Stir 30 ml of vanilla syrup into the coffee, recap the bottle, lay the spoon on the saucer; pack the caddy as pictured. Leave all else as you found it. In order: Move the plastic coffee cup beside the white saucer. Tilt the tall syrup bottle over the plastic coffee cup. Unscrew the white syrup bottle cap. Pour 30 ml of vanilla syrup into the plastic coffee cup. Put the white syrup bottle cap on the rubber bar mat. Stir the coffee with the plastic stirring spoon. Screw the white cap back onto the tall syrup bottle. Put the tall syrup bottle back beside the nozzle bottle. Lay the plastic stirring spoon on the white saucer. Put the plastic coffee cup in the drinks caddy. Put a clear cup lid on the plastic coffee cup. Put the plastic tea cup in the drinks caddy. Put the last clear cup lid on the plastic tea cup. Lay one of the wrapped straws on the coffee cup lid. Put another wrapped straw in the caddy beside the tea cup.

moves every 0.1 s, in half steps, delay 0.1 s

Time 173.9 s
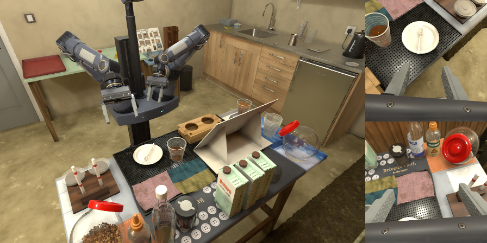C535 R438618422530565430408501462101e360570513 L458639494484574435403500524050e523575584

R482518504502506499500 L513504481500496500508
R464542505504512501503 L529512459500494500523
R445568507507518502500 L547518435500490500500
R431586507509524501506 L558522417500486500540
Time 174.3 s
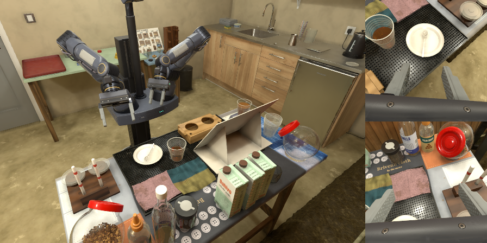C535 R431627423524567430405501469101e360569515 L464641485487574434402500520050e524578578

R421596508511528503500 L565526406500484500540
R419598509511528503503 L568528403500484500540
R418600511509528503500 L571528400498484501540e513548435
R418602511509528503500 L569528401498482501540e509552434
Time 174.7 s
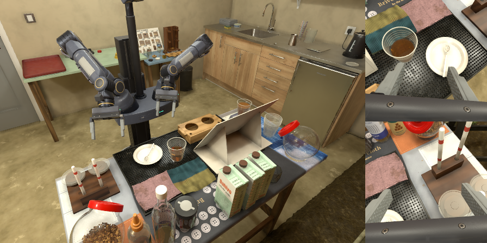C535 R413648424508572432401501490110e360569514 L478648464494575434400500508081e527587565

R427598508511526503500 L563534409499484498529
R440590504509522501500e477538448 L551538421499488498500
R464574499504514501500 L531540446497492499500
R485554492 L512538473
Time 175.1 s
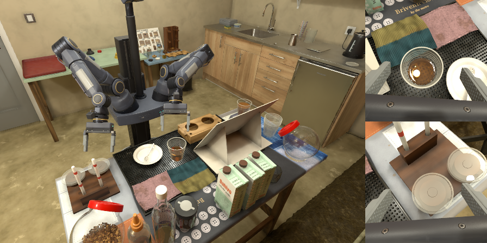C535 R401668424497577436400500505110e355576504 L489656447501575434400500499110e527596553

R498524494 L502522493
R500504500
hold
L501498502
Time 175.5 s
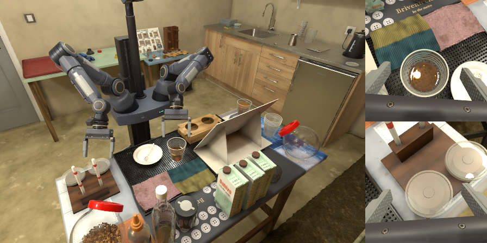C535 R400672424497577436400500506110e355579501 L489659446501574433400500499110e526597551

R501498502 L500502500
L502520493
L502540487501500502497
L503556482
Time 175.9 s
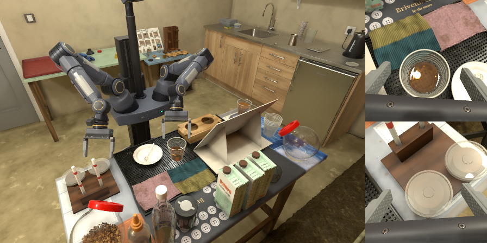C535 R400672424497577436400500506110e355579501 L490664444501575433400500499110e526600549

L501560483
L502556485
L500544487497500499497
L500524494
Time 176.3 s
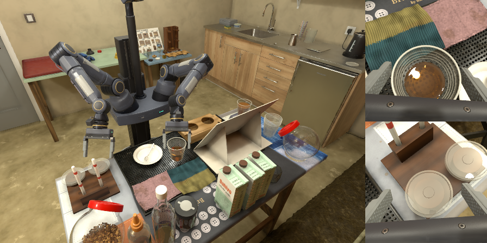C535 R400672423497577436400500506110e355579501 L490676440501574433400500499104e526606544

L500506500500500500497
hold
hold
hold
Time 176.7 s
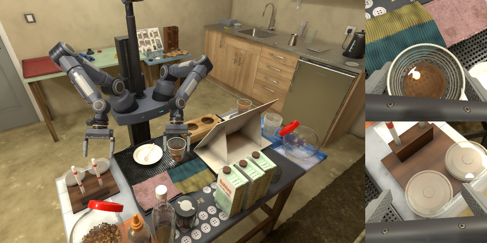C535 R400672424497577436400500506110e355579501 L490677440501574433400500499101e525607543

L501498502500500500497
hold
L501498502500500500497
hold
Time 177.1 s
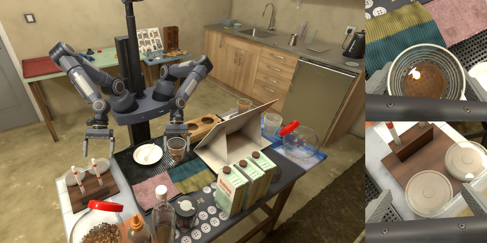C535 R400672423497577436400500506110e355579501 L490677439501575433400500499095e525607543

L499500504498500501497
hold
L501498502500500500497
hold
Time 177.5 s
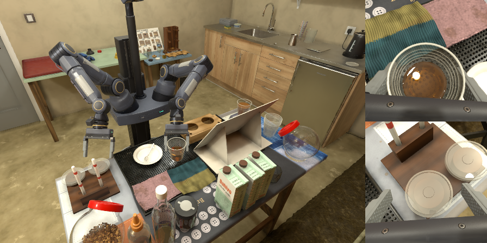C535 R400672424497577436400500506110e355579501 L490677440500574433400500499089e526607543

L501498502500500500497
hold
L501498504500500500497
hold
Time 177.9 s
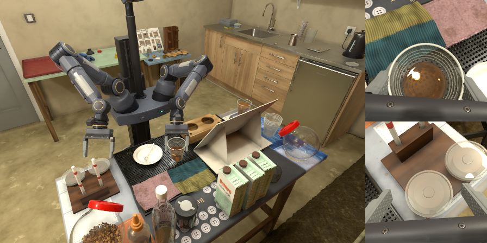C535 R400672423497577436400500506110e355579501 L490677440500574433400500499087e526607543

hold
hold
L501490502500500500497
L501474502
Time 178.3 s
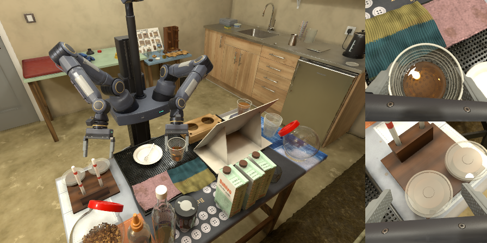C535 R400672423497577436400500506110e355579501 L490677440500575433400500499086e526607544

L501462502
L501460502
L501470502
L499486503
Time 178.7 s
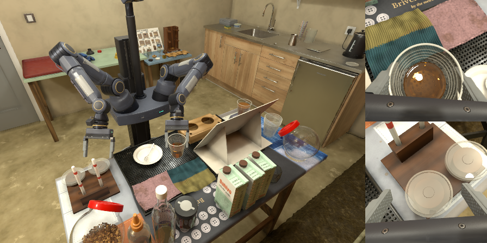C535 R400672424497577436400500506110e355579501 L490670440500575433400500499086e525604545

hold
hold
hold
hold
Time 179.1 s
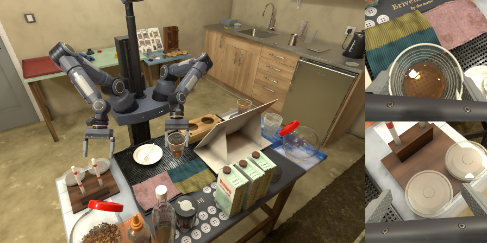C535 R400672423497577436400500506110e355579501 L490669439500575433400500499086e525604545

hold
hold
L512488519500494500500
L524476536500488500500
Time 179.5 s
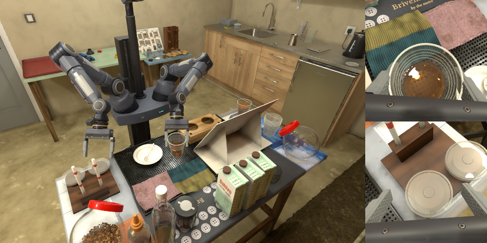C535 R400672423497577436400500506110e355579501 L491669441501575433400500498086e526603546

L538466555500482500500e516466545
L549464568500478500500
L556466579500476500500
L561468586500474500500
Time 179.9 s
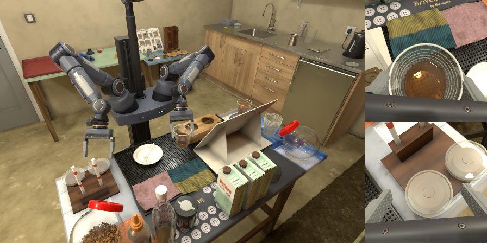C535 R400672424497577436400500506110e355579501 L500662454512574434402500482086e529593558

L561472588500472500500
L564474591500470500500
L565478593500470500500
L564480591500470500500
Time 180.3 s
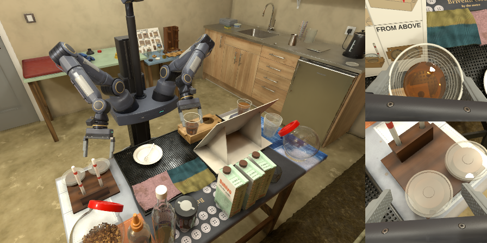C535 R400672424497577436400500506110e355579501 L514657473525574438407499462086e528583575

L565480593502470499500
L565482593502470499500e482466577
L566488595500470500500e479470574
L562494591500472500500
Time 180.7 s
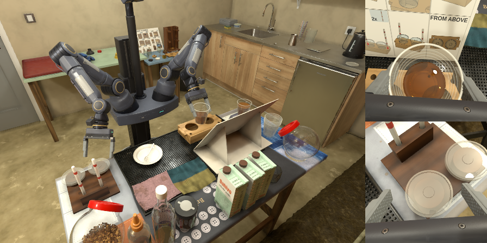C535 R400672424497577436400500506110e355579501 L527654492538574445418500443086e524575592

L556504583500474500500
L548516571500478500500
L528528543502486499500
L510532518
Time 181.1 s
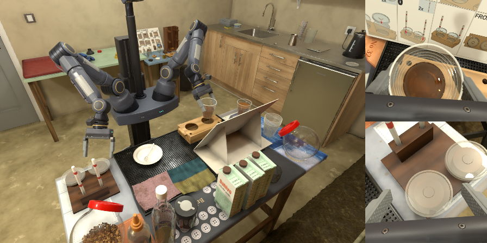C535 R400672424497577436400500506110e355579501 L537657506546574451427500431086e520571600

L501524504
hold
hold
hold
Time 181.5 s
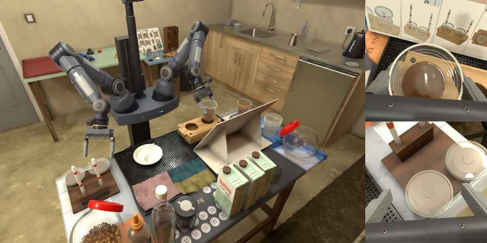C535 R401672424497577436400500506110e355579501 L537660506546575452428500431086e522572599

hold
hold
L499518503
L499538503
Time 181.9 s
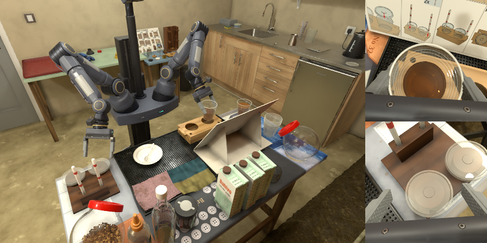C535 R400672424497577436400500506110e355579501 L537661506546575452428500431086e523573598

L499550503
L498550501
L499540503
L499526503
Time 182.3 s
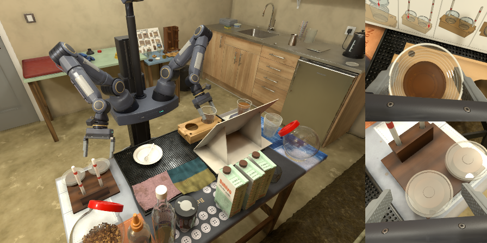C535 R401672424497577436400500506110e355579501 L537672506546575452428500431086e529578592

L499520503
L499516503
L499508503
L499502503498500501518
